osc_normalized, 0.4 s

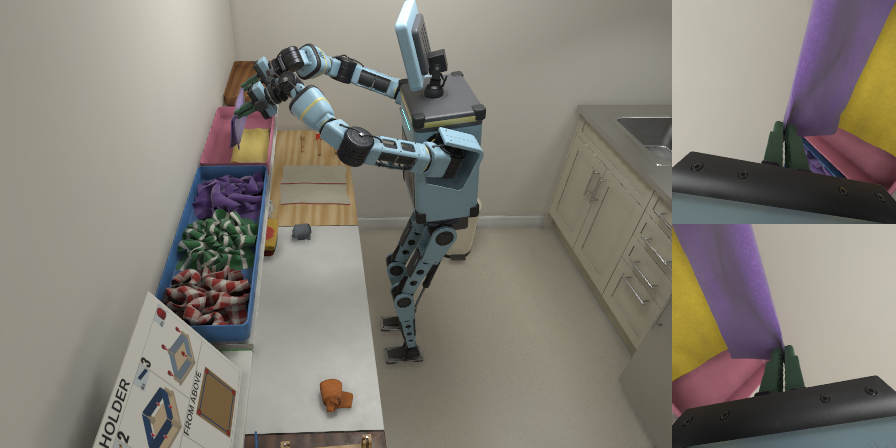R 701 -127 600, 87 -1 -50, 50 -3 87, 5. L 703 103 601, 87 -2 -49, -49 0 -87, 5. Base. Camera 465 1656 1348, -5 -78 -62, -100 5 2

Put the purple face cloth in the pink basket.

[0.150, -0.005, -0.069, 0.005, -0.037, -0.001, 0.89, 0.153, -0.001, -0.064, 0.000, -0.042, -0.001, 0.89, 0.000, 0.000, 0.000]
